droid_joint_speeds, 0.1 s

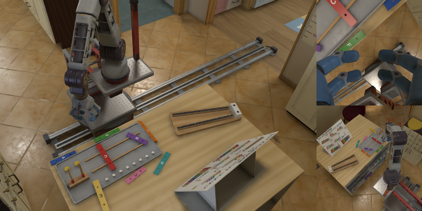R joints 44 14 115 0 51 86, 634 -320 159, 0 0 -100, -64 -77 0, 28, tips 18 -22 131, 18 22 131, -18 22 131, -18 -22 131. Torso joints 333. Base. Camera 1509 -539 1204, -54 39 -75, 56 83 2

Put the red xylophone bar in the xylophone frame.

[-0.31, 0.46, -0.43, 0.04, -0.01, -0.86, 0.80, 0.000, 0.000, 0.000, 0.000, 0.000, 0.000, 0.000, 0.000, 0.000, 0.000, 0.000, 0.000, 0.000, 0.000, 0.000, 0.00]
